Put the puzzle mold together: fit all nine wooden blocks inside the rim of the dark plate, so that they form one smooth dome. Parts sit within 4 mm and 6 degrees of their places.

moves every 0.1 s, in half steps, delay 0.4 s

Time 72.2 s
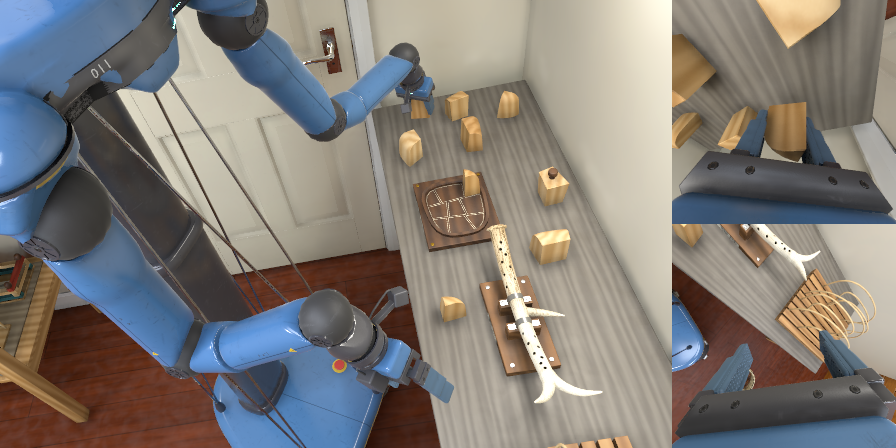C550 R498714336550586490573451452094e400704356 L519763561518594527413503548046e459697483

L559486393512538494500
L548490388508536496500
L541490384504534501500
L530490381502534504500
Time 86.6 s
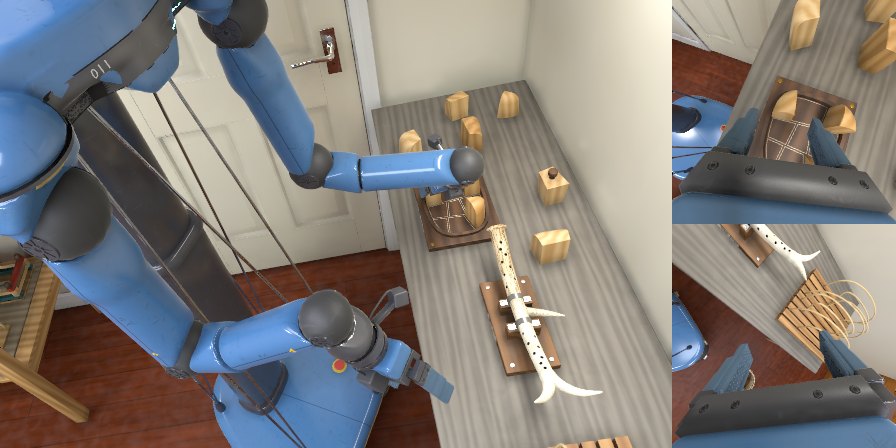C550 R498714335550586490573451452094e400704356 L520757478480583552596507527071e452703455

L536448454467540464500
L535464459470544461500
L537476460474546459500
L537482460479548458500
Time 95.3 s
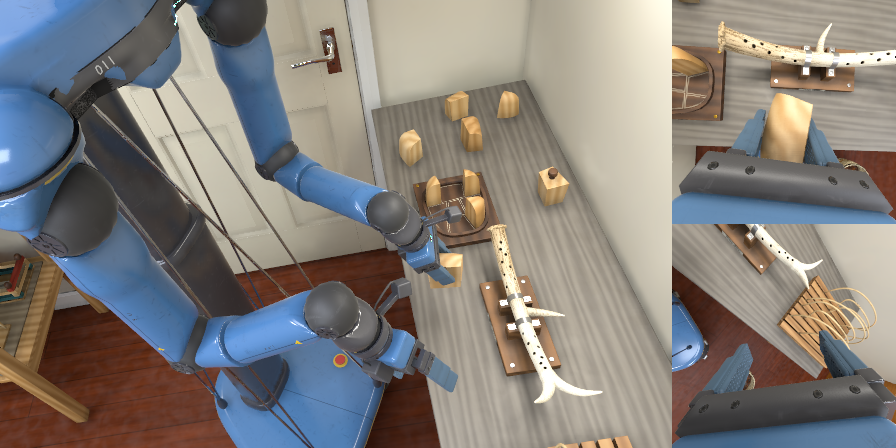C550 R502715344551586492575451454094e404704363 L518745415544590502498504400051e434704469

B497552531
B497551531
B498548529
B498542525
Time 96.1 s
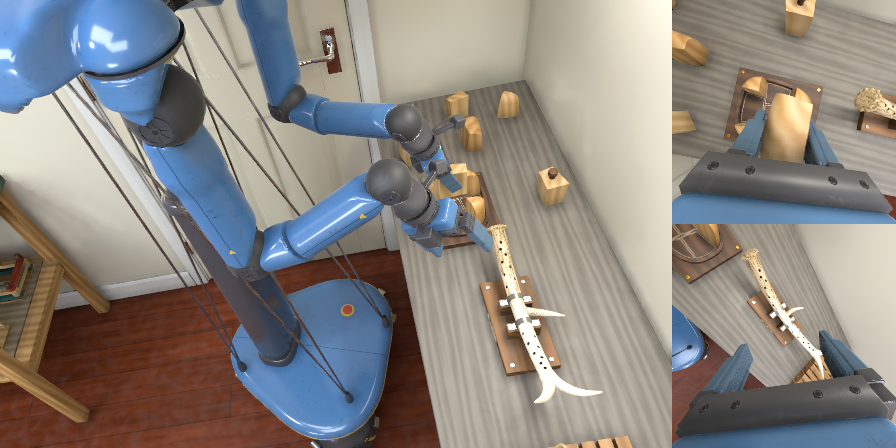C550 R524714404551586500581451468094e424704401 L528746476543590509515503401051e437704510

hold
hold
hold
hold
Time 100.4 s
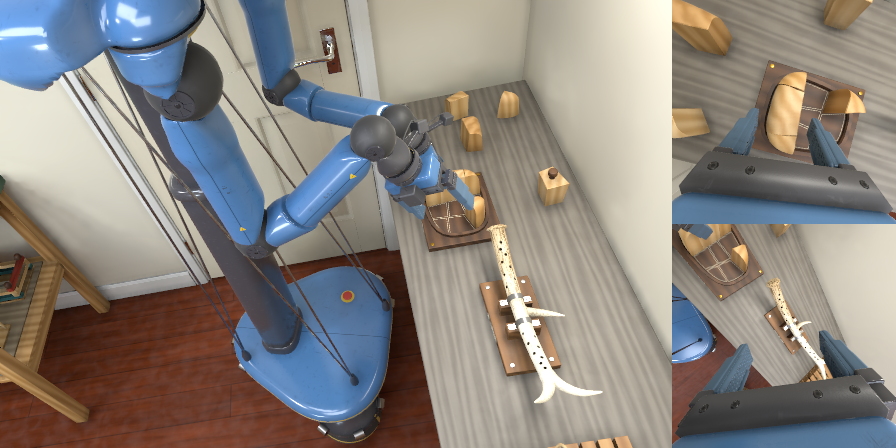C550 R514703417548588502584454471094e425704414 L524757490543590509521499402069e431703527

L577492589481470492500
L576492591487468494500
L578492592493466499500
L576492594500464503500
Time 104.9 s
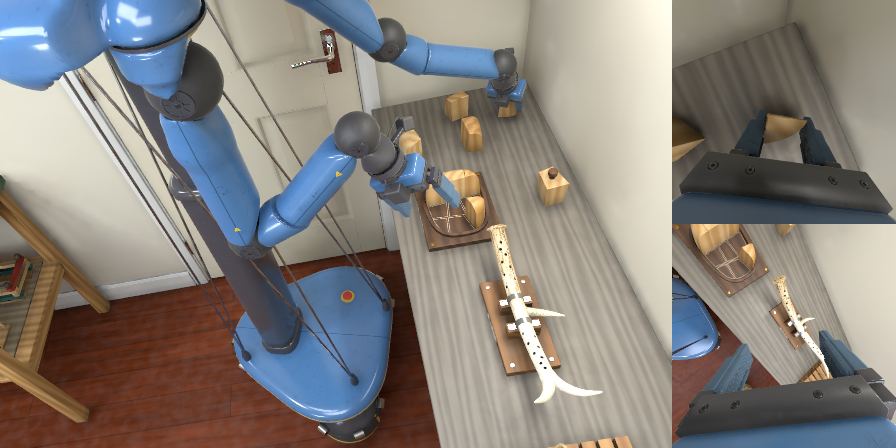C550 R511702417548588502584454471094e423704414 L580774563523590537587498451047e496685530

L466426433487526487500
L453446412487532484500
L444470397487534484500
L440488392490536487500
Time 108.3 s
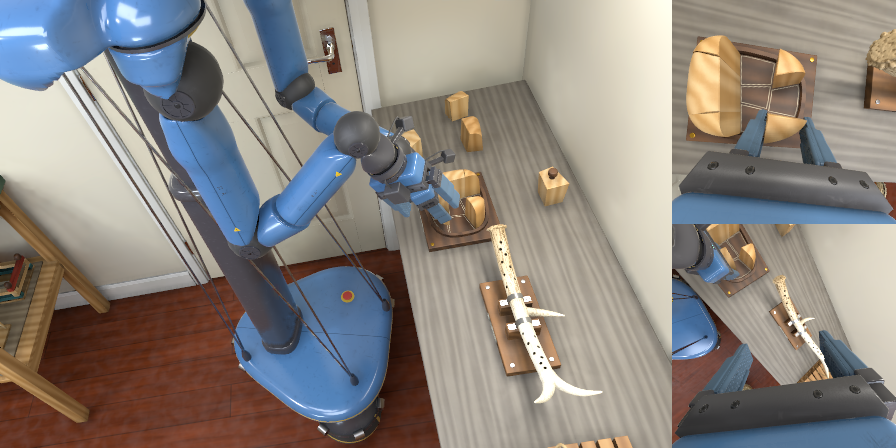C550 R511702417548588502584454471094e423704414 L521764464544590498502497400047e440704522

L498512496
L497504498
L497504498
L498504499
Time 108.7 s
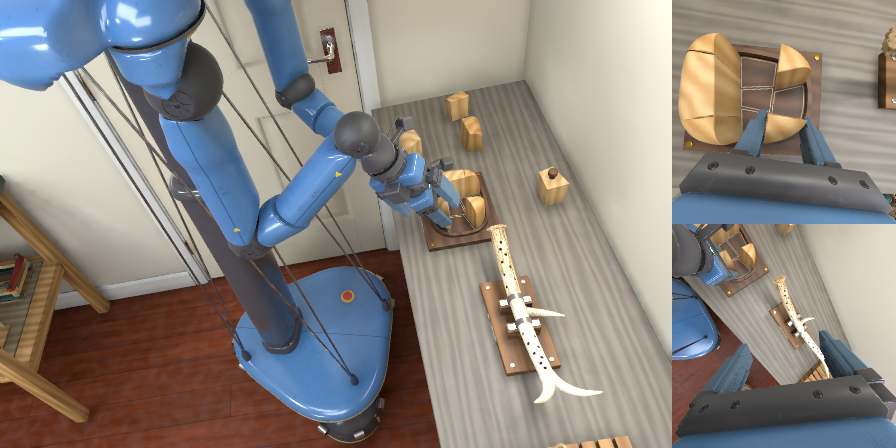C550 R511702417548588502584454471094e423704414 L522770465548588502499502400047e441704522

hold
hold
L500504500500500500526
hold
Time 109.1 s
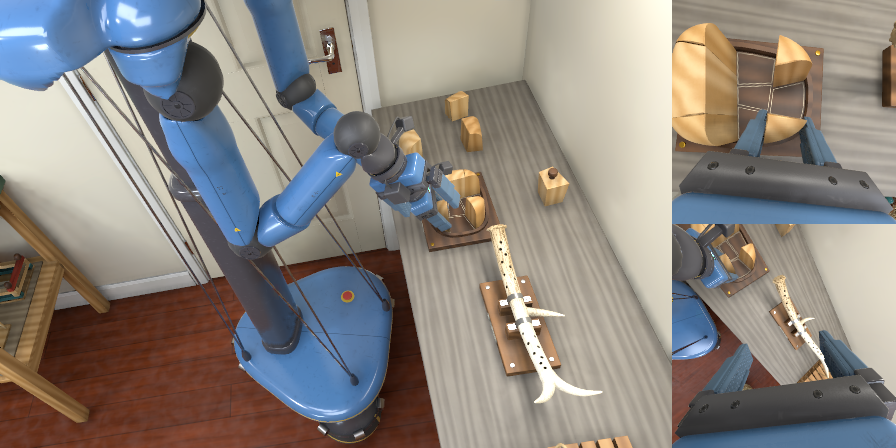C550 R511702417548588502584454471094e423704414 L522772464549587502499502400047e441704521

hold
hold
hold
hold
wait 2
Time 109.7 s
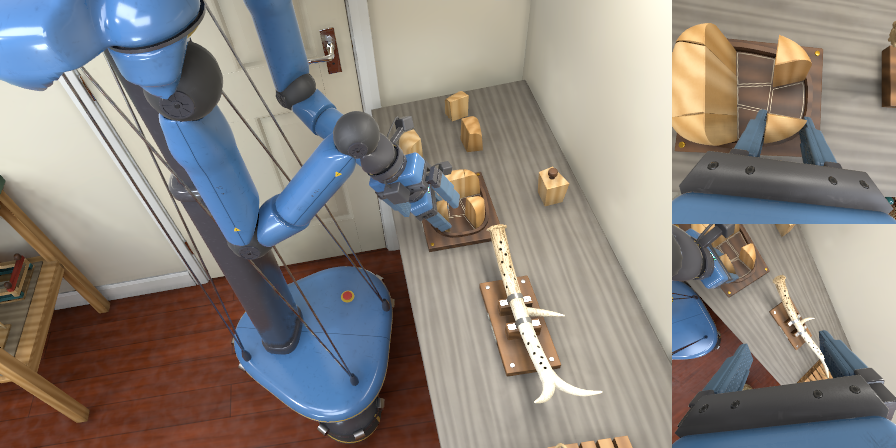C550 R511702417548588502584454471094e423704414 L522772464549587502499502400047e441704521

L497496500
L493488499
L487476500
L474456500
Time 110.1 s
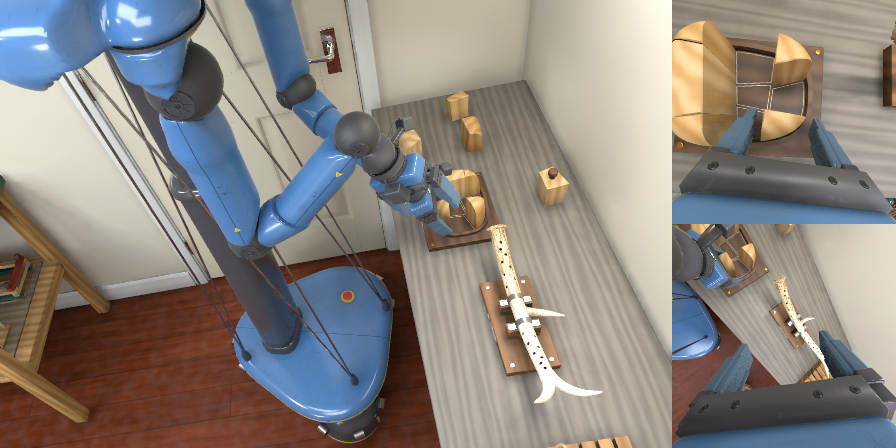C550 R511702417548588502584454471094e423704414 L522773464549587502499502400073e441704521

L464438500499500502500
L466428501493496502500
L473428505485488503500
L496442515472474506500
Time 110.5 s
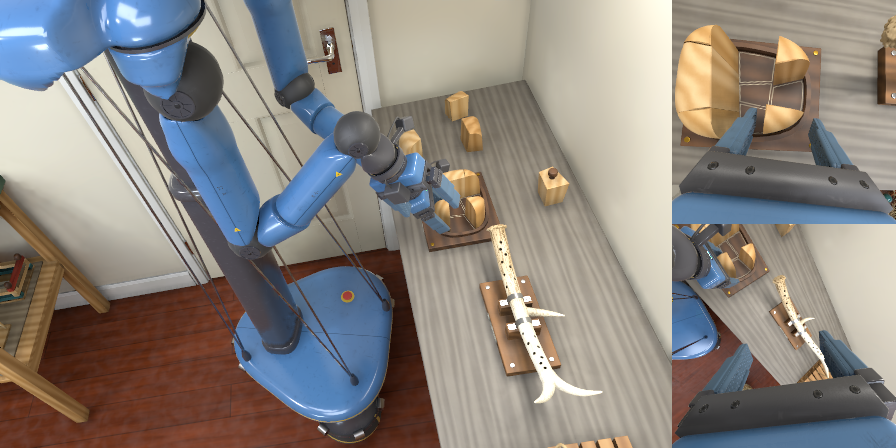C550 R511702417548588502584454471094e423704414 L519767464549587501499502400073e439704524

L519460528460458509500
L536478549450444512500
L545490569446432513500
L539496589452422513500
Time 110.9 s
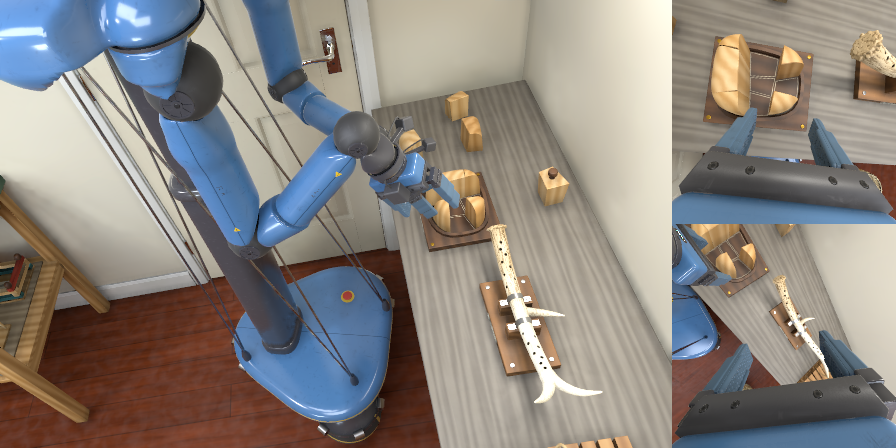C550 R511702417548588502584454471094e423704414 L513753465547588497506493400073e436703528

L527498605460418515500
L509500614472420519500
L495502619484420523500
L479504614494424531500
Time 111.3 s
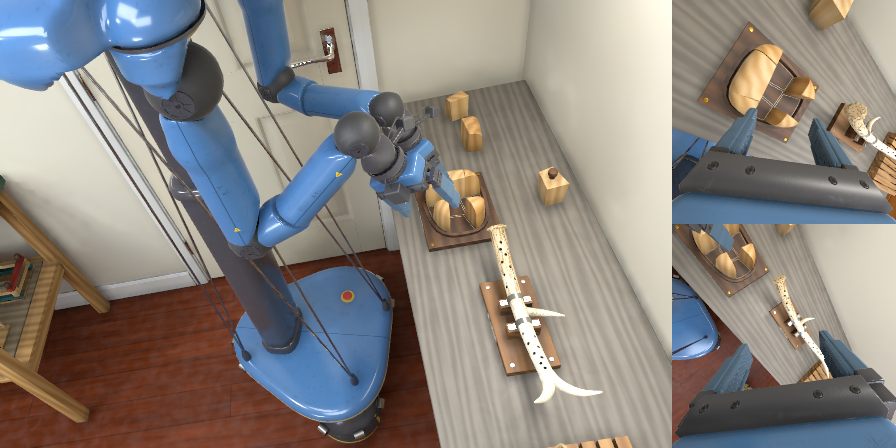C550 R511702417548588502584454471094e423704414 L521749478544589484550461423073e429703530

L465506605500430536500
L456510595506438541500
L449516587514442544500
L451528571516452541500
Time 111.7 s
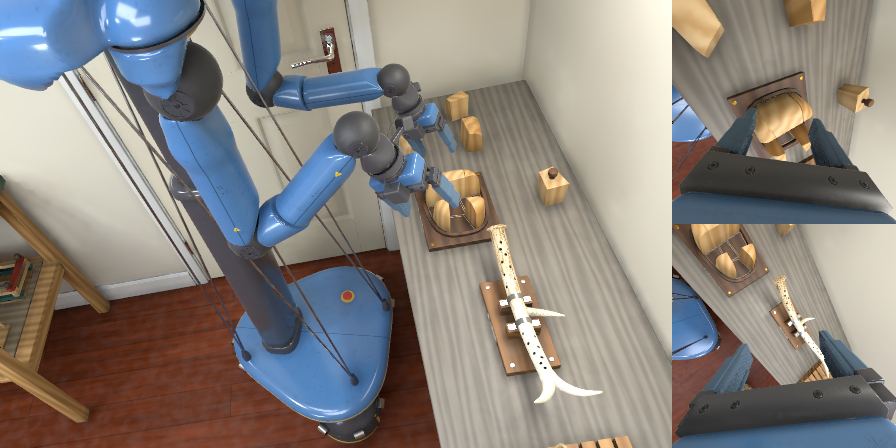C550 R511702417548588502584454471094e423704414 L521749506535594494592465482073e423702524

L458540556514464534500
L473538535510478523500
L488528516506490512500
L495516503
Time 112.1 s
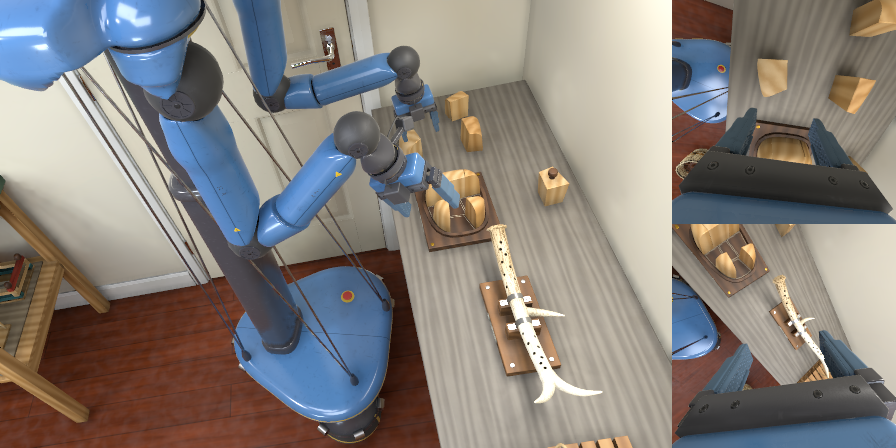C550 R511702417548588502584454471094e423704414 L511753524505600509597493523073e429703521

L497504500502500501500
hold
hold
L502520504501500498493
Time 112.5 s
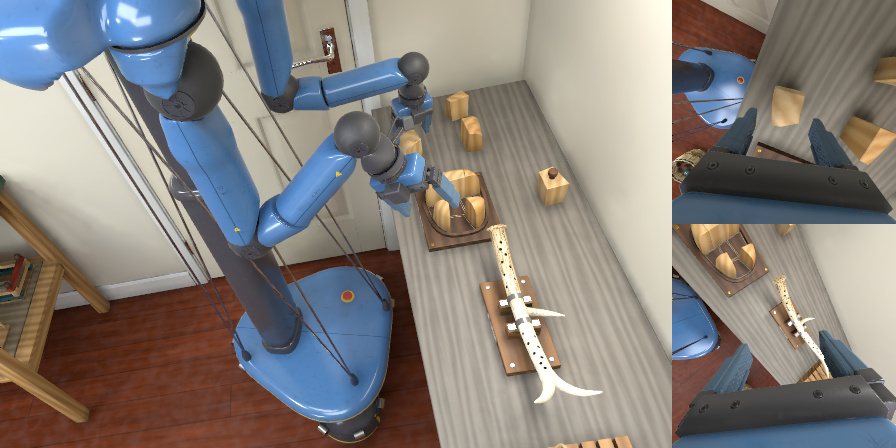C550 R511702417548588502584454471094e423704414 L507759529492599513594503534073e432703520

L502542507
L499562512500498500500
L496570512
L497558508
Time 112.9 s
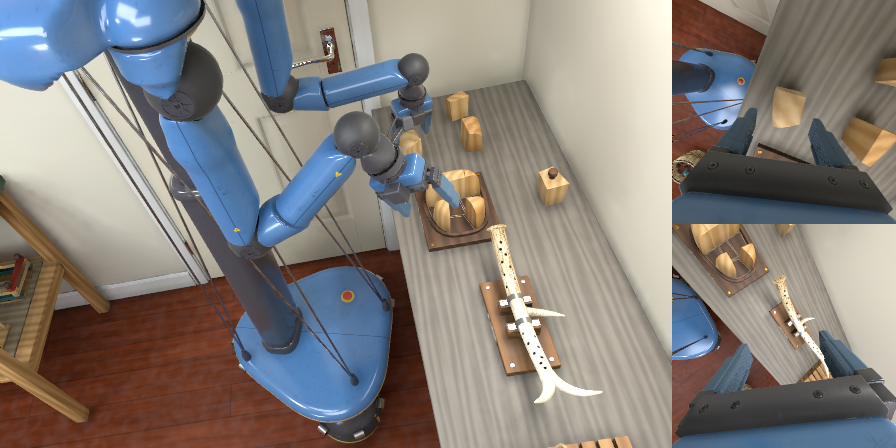C550 R511702417548588502584454471094e423704414 L507761529493599513594503533073e432703520

L498538503
L499518502
hold
hold
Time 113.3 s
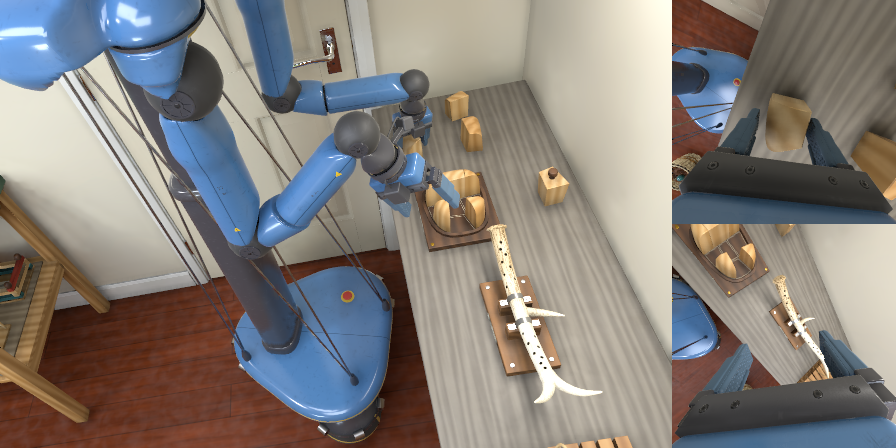C550 R511702417548588502584454471094e423704414 L507774531492599513594503534066e432703520

L499498502500500500493
hold
L500500500
hold
L500500500500500500493
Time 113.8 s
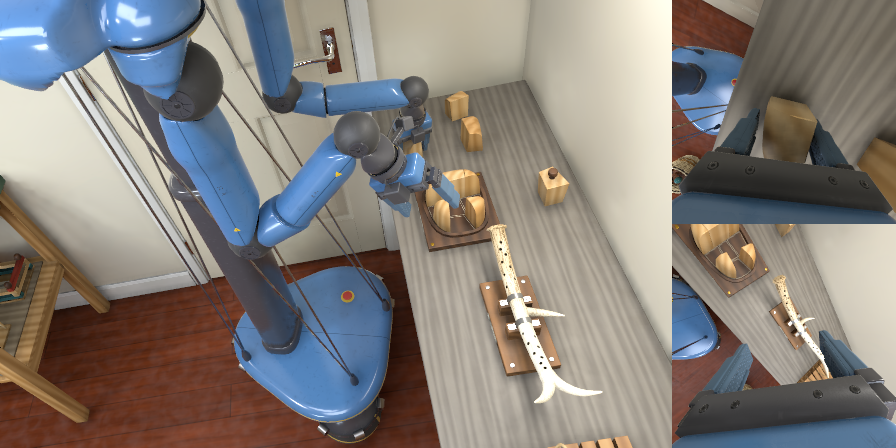C550 R511702417548588502584454471094e423704414 L507777532493599513594502534066e433704520

hold
L500500500500500500493
hold
L500498500
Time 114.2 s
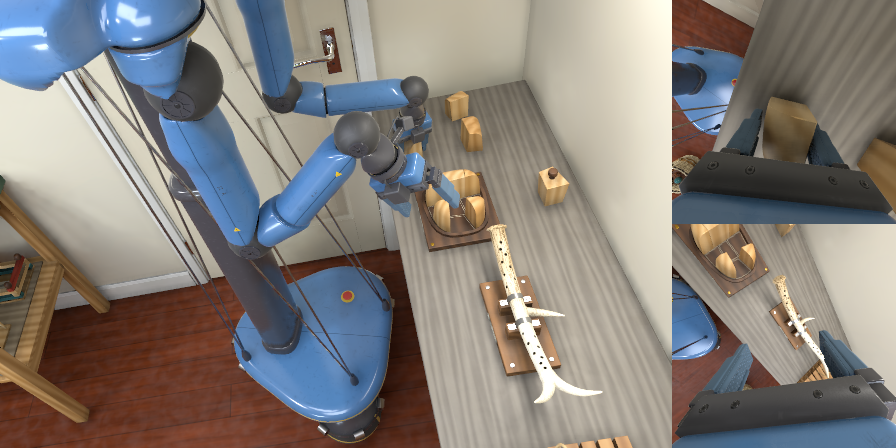C550 R511702417548588502584454471094e423704414 L507777532492599513594503534054e433704520

L500486500
L500472500
L502446497500498497500
L505422494499496492500
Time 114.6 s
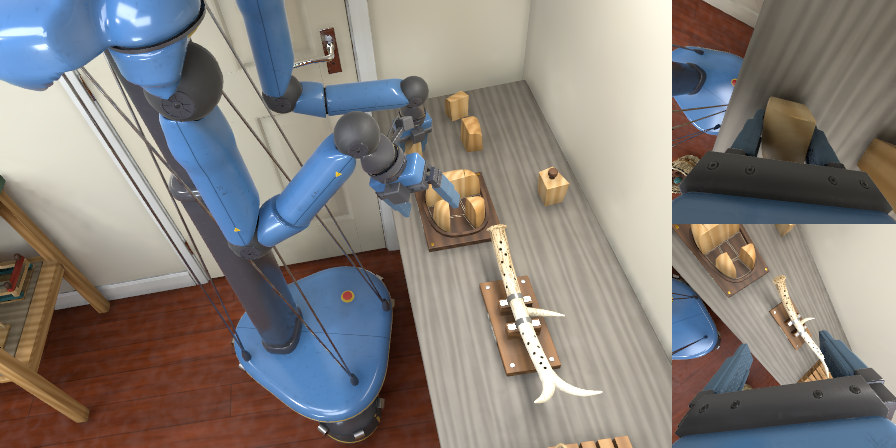C550 R511702417548588502584454471094e423704414 L506777532493599513594502534052e433704520

L517404485495492483500
L532398472491486475500
L551412451486476466500
L569432432479470458500
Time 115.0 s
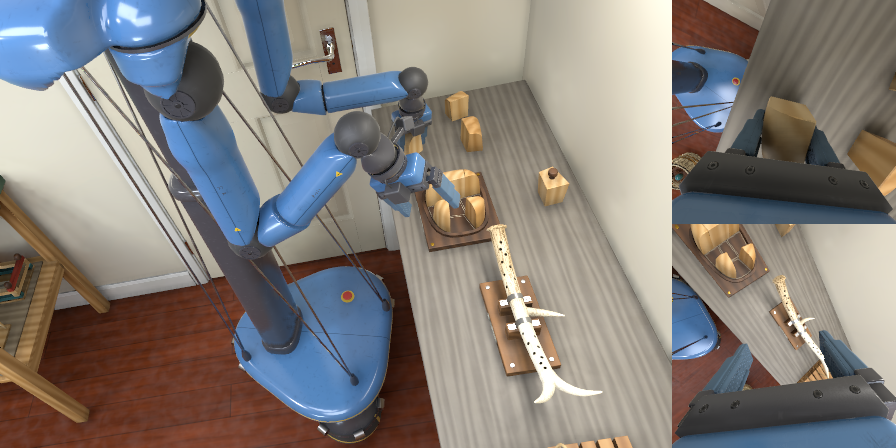C550 R511702417548588502584454471094e423704414 L507768531494599513594501535052e431703520

L578456414474464456500
L580476402468460460500
L572488393465460470500
L561492388464458481500
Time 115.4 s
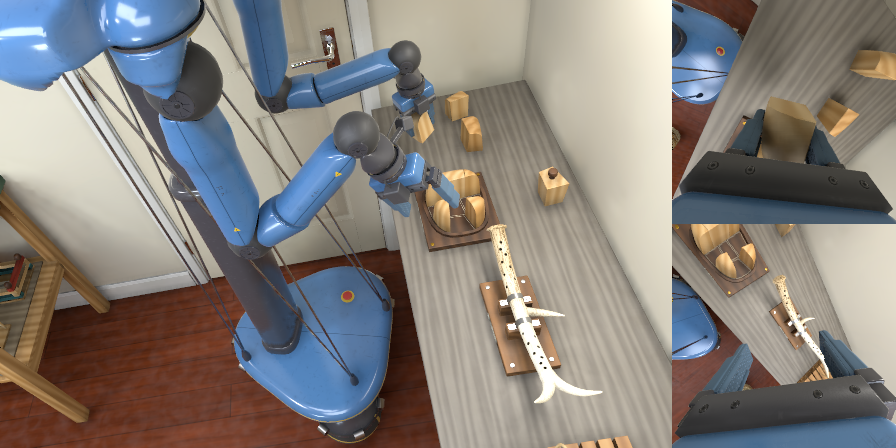C550 R511702417548588502584454471094e423704414 L518747521519598504584482552052e428703521

L545494385464456497500
L531496384467454512500
L511498389477452533500
L493502400484452549500
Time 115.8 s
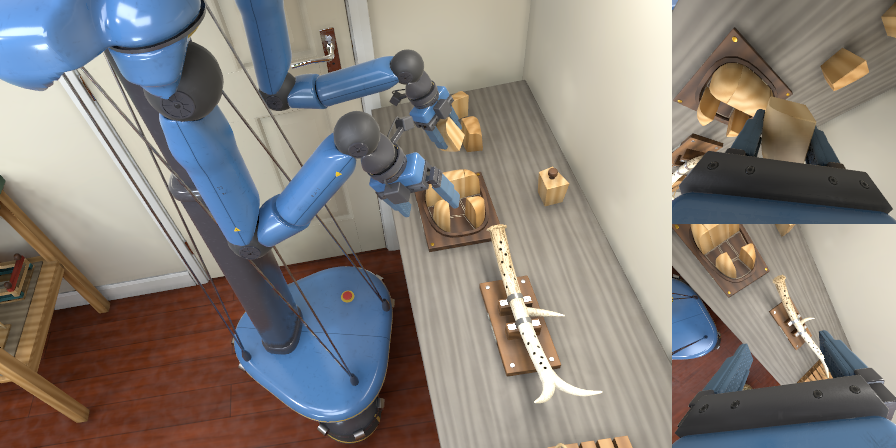C550 R511702417548588502584454471094e423704414 L534743498542590491558481579052e433704523

L482506420497456556500
L476512437505464558500
L474524456510472551500
L475536473511478541500
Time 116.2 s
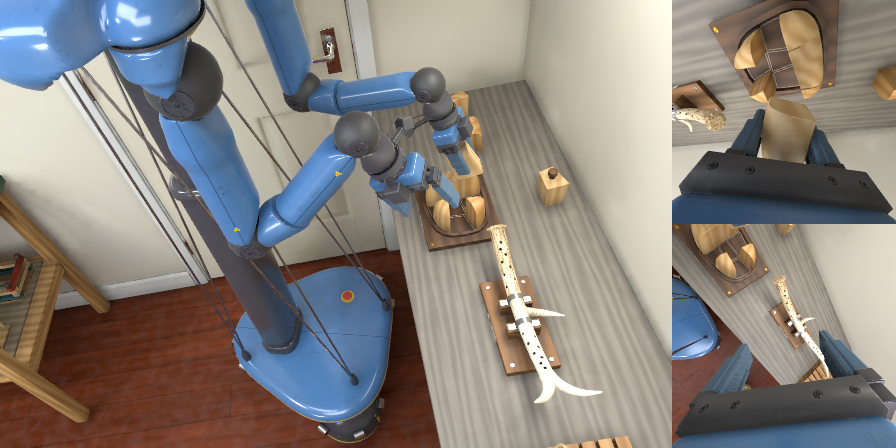C550 R511702417548588502584454471094e423704414 L537742477530594487531503595052e445704519

L486534486507486526500
L494526495504494511500
L497514500
L499504502500500500500
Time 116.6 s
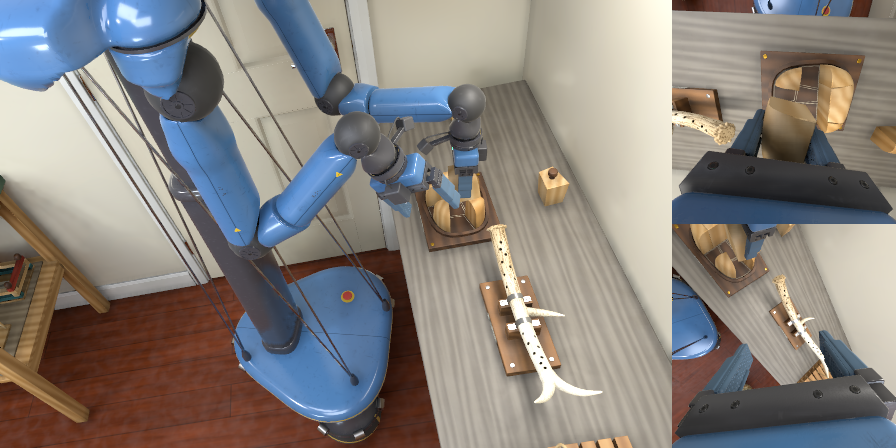C550 R511702417548588502584454471094e423704414 L531748464490599496501504600052e468699506

hold
hold
L502508497
L504518495499498502500
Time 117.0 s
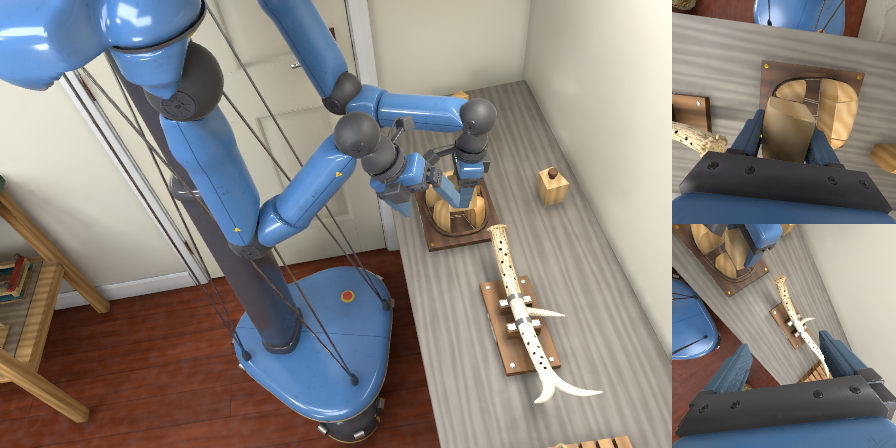C550 R511702417548588502584454471094e423704414 L530752464485599497498502600052e470698505

L502522497
L501522498
L500530500
L499538502
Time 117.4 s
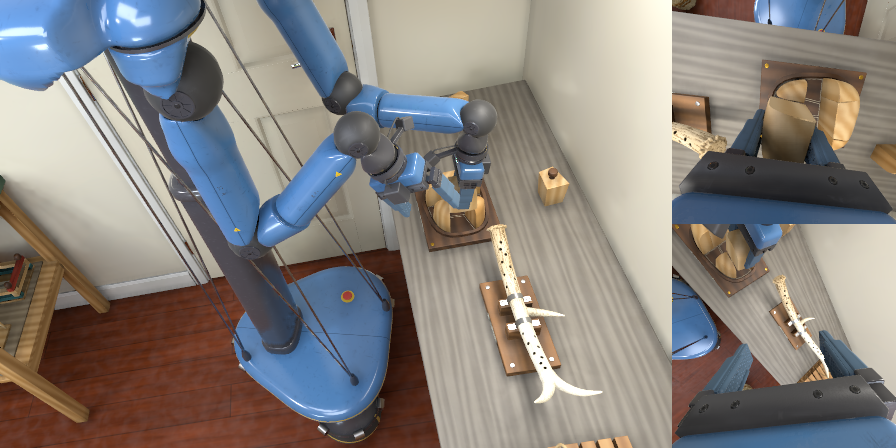C550 R511702417548588502584454471094e423704414 L531753463485599497498503600052e470698504

L499548502
L499552502
L499546502
L499534502
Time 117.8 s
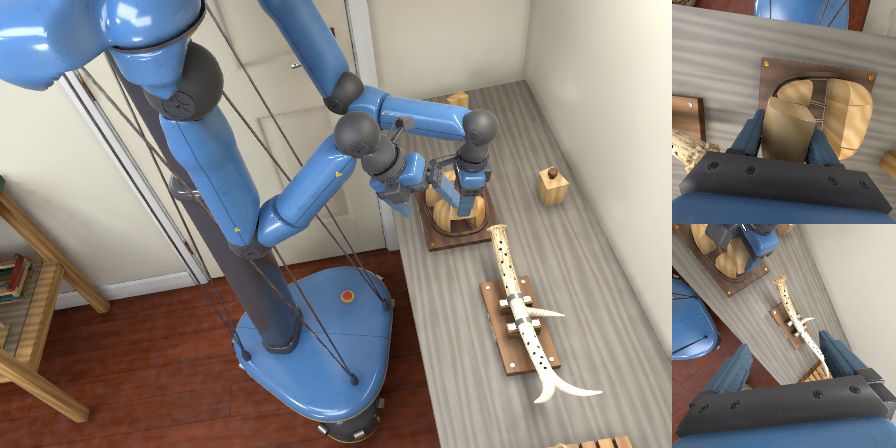C550 R511702417548588502584454471094e423704414 L531760463484599497497503600052e471698504

L499522502
L499514502
L498510499
L500508497500500500500
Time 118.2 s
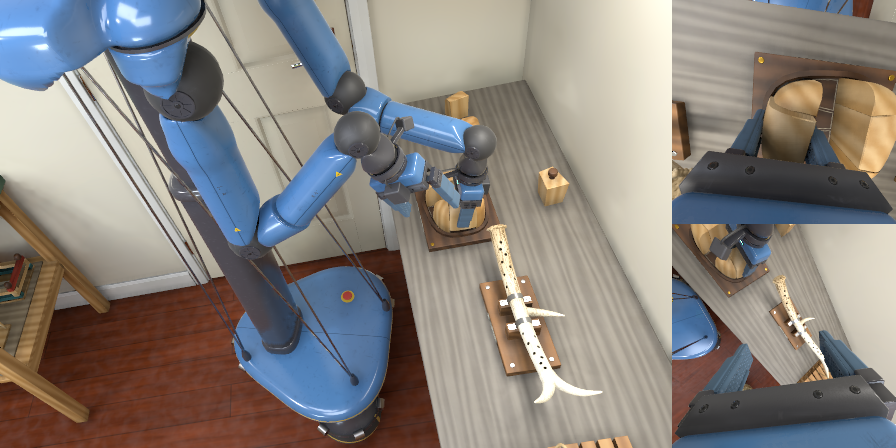C550 R511702417548588502584454471094e423704414 L531771463484599497497503600052e472697504

hold
hold
L501500498498500499516
hold
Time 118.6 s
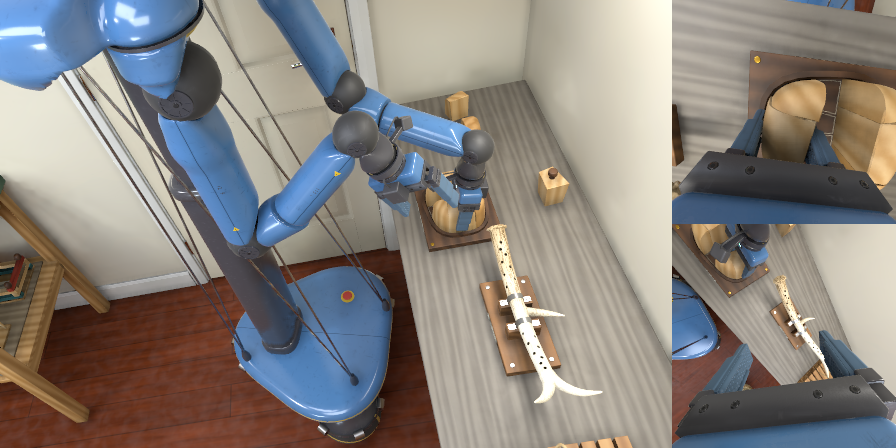C550 R510702417548587502584454471094e423704414 L530773464484599497497503600052e472697504

hold
hold
hold
hold
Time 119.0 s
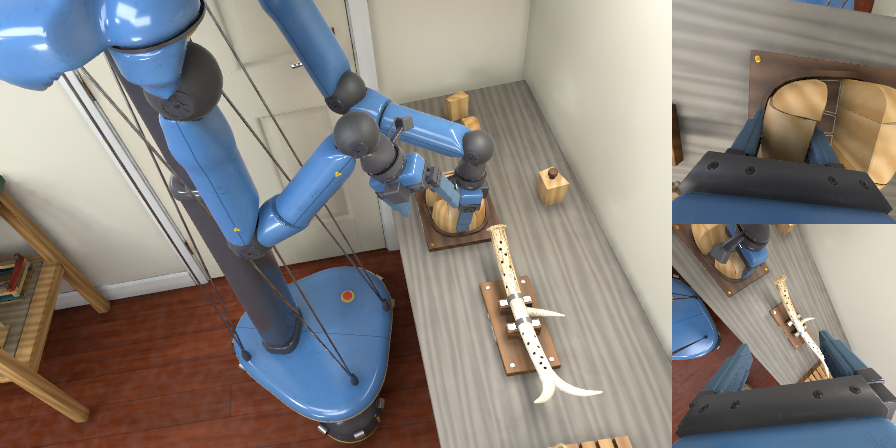C550 R511702417548588502584454471094e423704414 L530773463485599497497502600052e472697503

hold
L502488501
L503472502
L508450503
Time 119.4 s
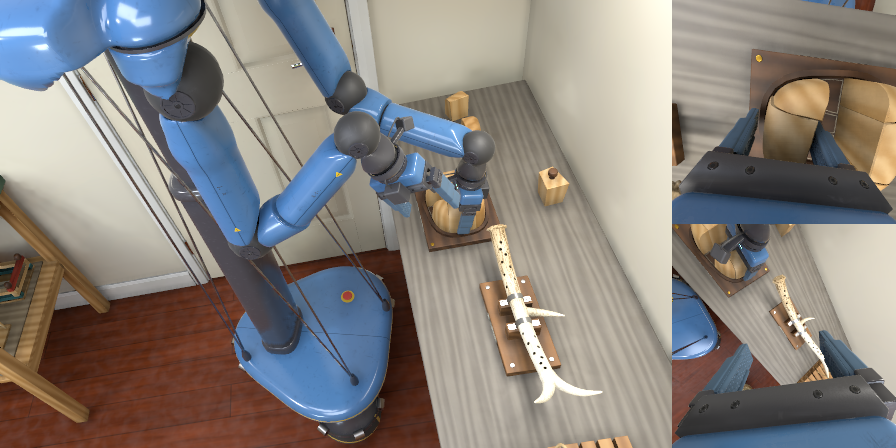C550 R511702417548588502584454471094e423704414 L531774463485599497497503600068e472697504

L510432503
L514424508499498492500
L515428520496498482500
L516446548493494467500
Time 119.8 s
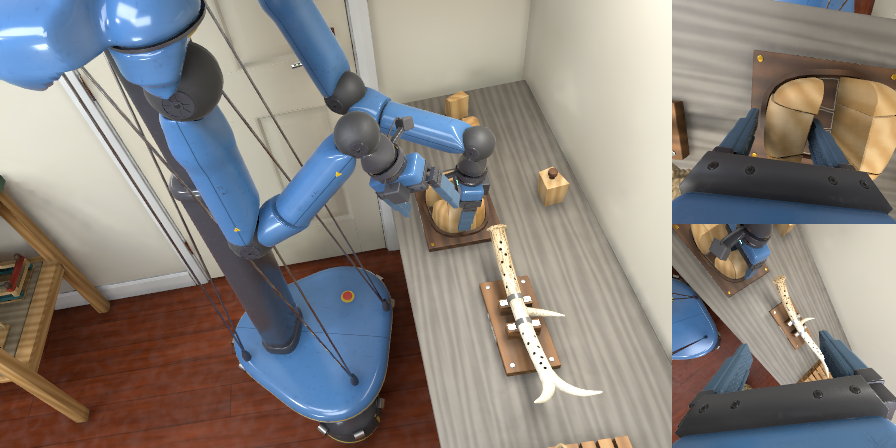C550 R511702417548588502584454471094e423704414 L532767464485599496497503600068e471698504

L516466576493492454500
L515482601494490449500
L515494616496488451500
L512502624498488458500
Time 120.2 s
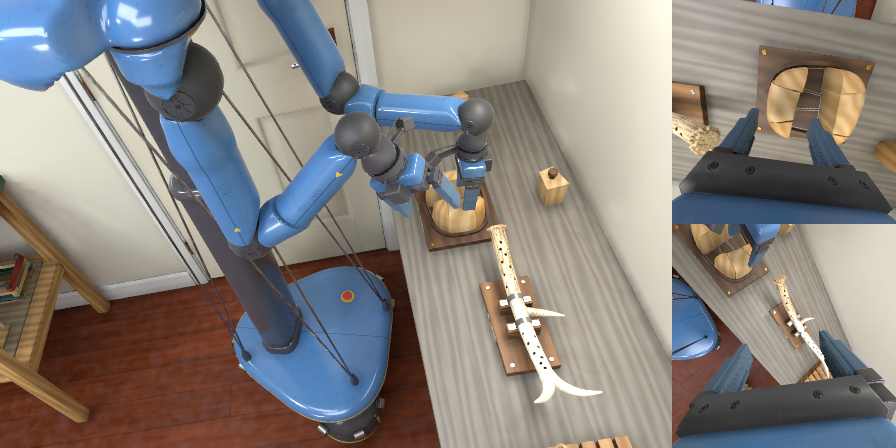C550 R511702417548588502584454471094e423704414 L535753467496600494496506600068e468699506

L510506623502488466500
L509508624507488475500
L506508625510488485500
L505508626509488492500
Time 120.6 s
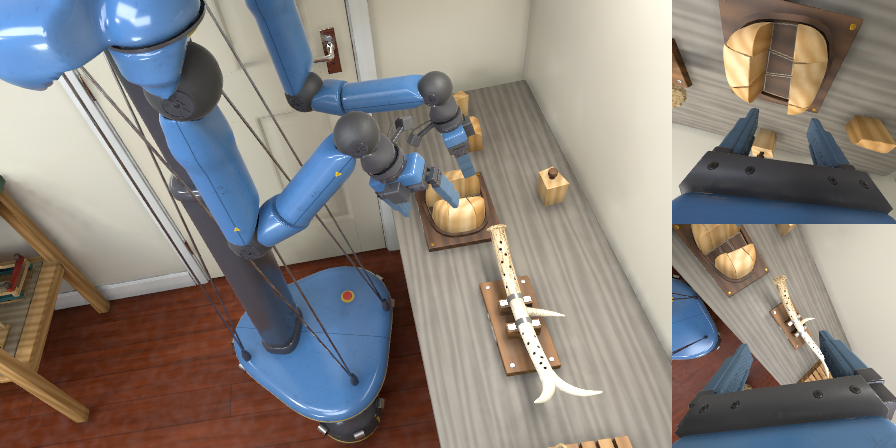C550 R511702417548588502584454471094e423704414 L538750490532594491491513599068e447704519

L502510626510488497500
L499512627511488506500
L499512627510488510500
L500512625509488515500
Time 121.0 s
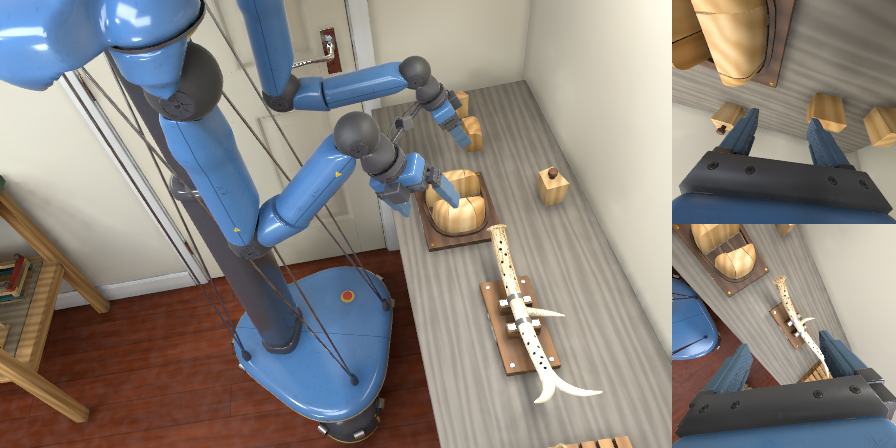C550 R511702417548588502584454471094e423704414 L539751520547588499483510598068e432703520

L499514621506488518500
L498516608504488518500
L499518591504490518500
L500518561502494514500
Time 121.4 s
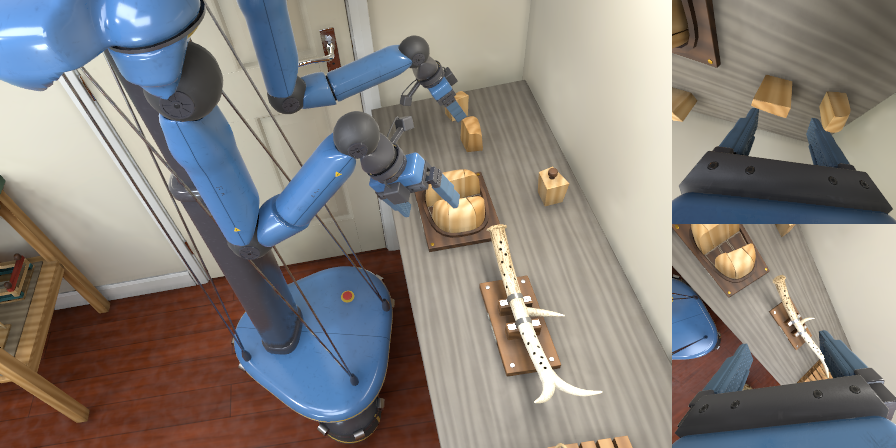C550 R511702417548588502584454471094e423704414 L539754544542590507476504597068e436704519

L502516532501496508500
L500510513
hold
L500500500500500500500
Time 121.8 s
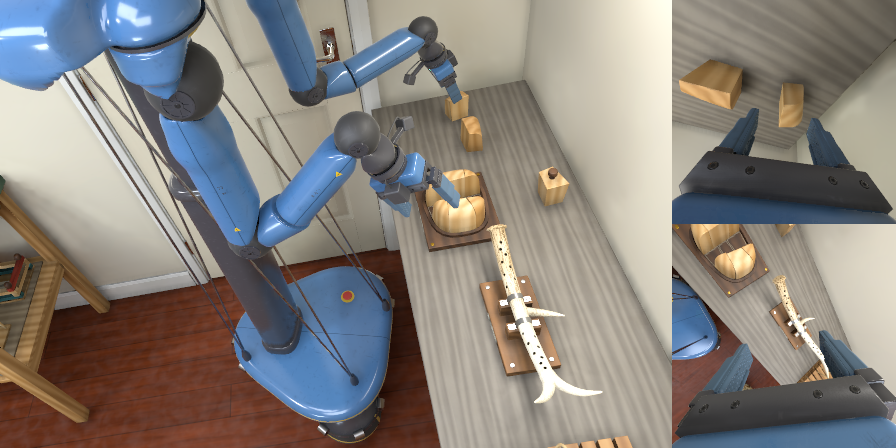C550 R511702417548588502584454471094e423704414 L539757566530595512469498595068e448704524

hold
L502502501500500500493
L509518505
L518538506498502499500
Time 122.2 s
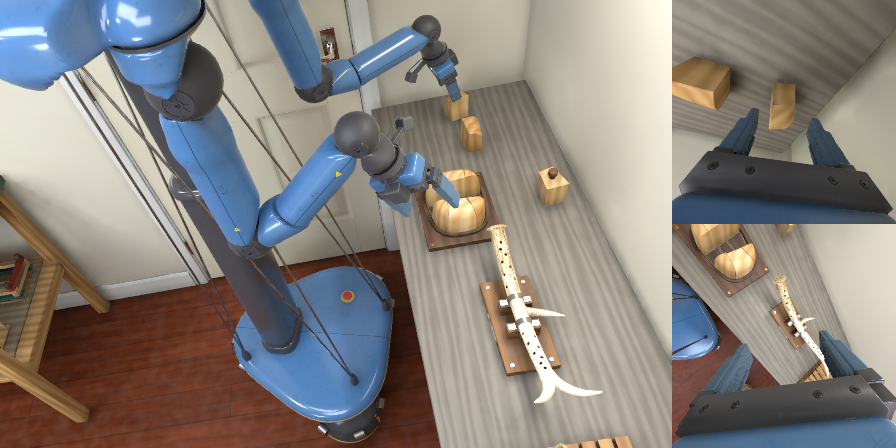C550 R511702417548588502584454471094e423704414 L539759569527595512468497595068e452703526

L522558507
L521568509
L515558507
L510538503
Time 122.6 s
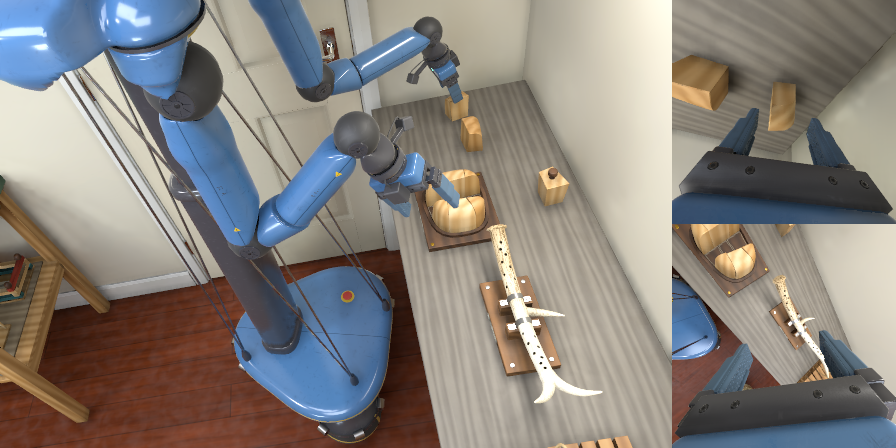C550 R511702417548588502584454471094e423704414 L541762569527595512468497595065e453703526

L504518501
hold
hold
hold
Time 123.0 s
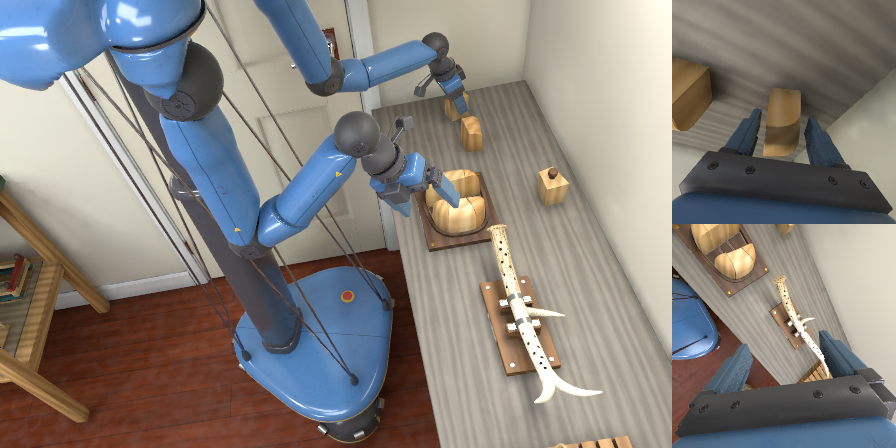C550 R511702417548588502584454471094e423704414 L545775571527595511468498595061e458702529

hold
L500500500500500500493
hold
hold
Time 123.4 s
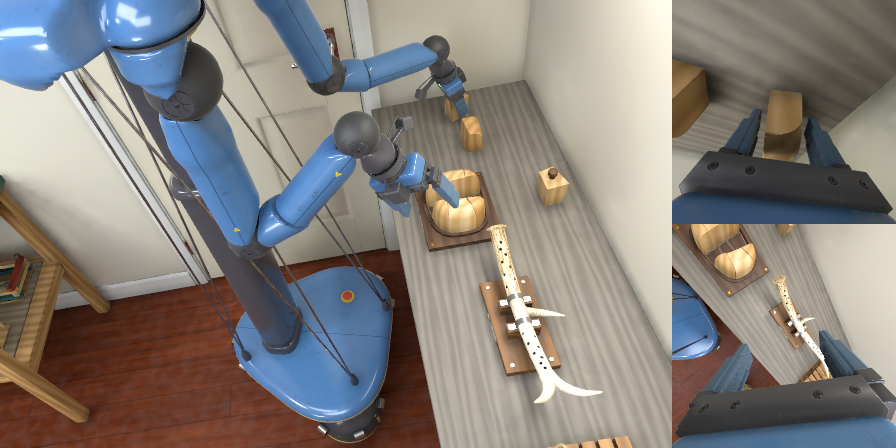C550 R511702417548588502584454471094e423704414 L545776571528595511468498595061e459702529

hold
L500498500500500500493
hold
L500500500500500500493
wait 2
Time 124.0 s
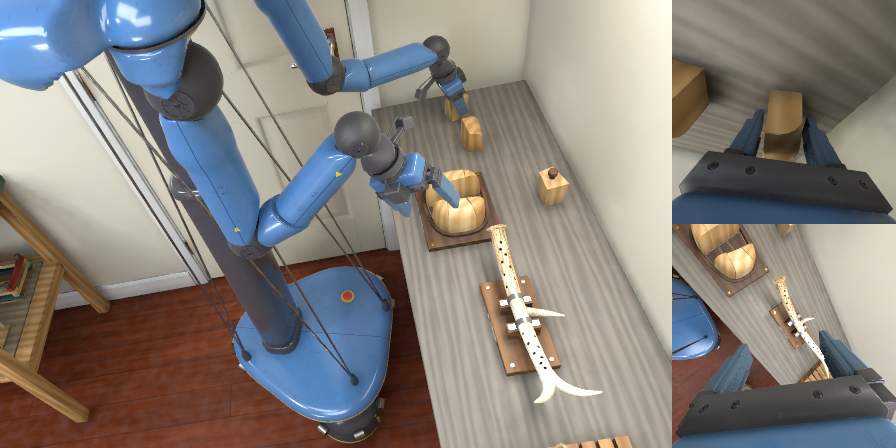C550 R511702417548588502584454471094e423704414 L545776571528595511468498595054e459702529

hold
L500492500
L500480500
L500458497500498500500
L499432492500494497500
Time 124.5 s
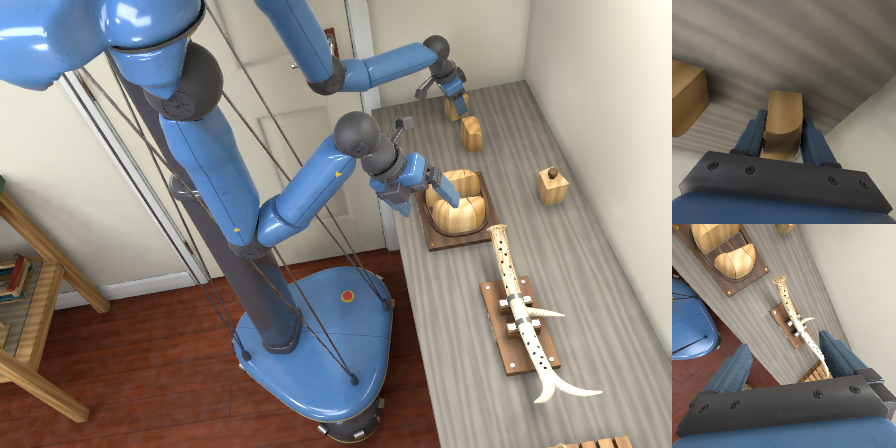C550 R511702417548588502584454471094e423704414 L545776571528595511468498595047e459702529

L495416473497488490500
L488414447494478482500
L482428420489472479500
L477450397482466478500
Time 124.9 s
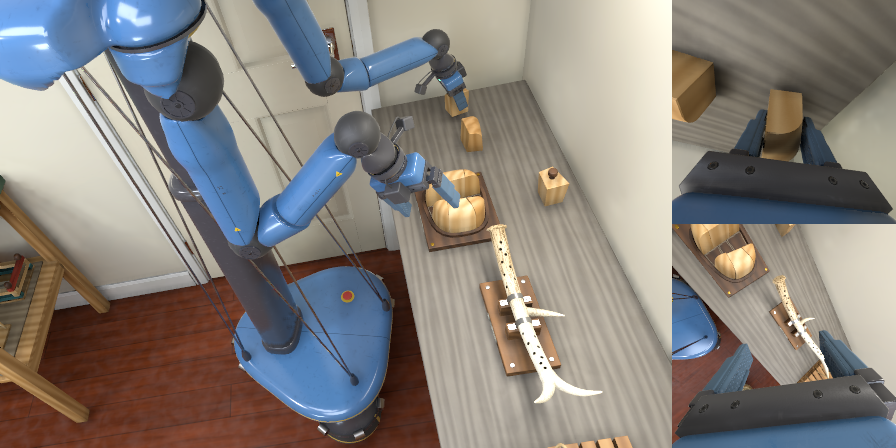C550 R511702417548588502584454471094e423704414 L545767570528595512466498594047e457702528

L474468385476464479500
L473478382472466480500
L472482381470466486500
L470484380469466494500
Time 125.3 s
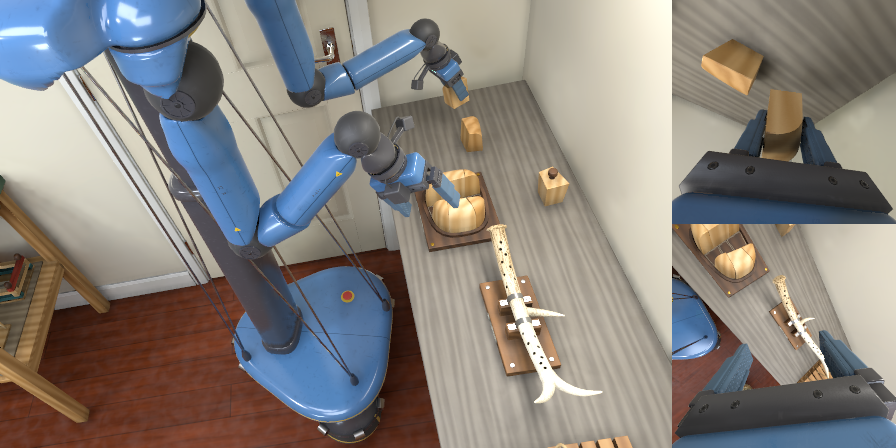C550 R511702417548588502584454471094e423704414 L542753557538592512451509587047e447704523

L467484380470466502500
L466486382474464507500
L466486382482462516500
L463486382490460525500
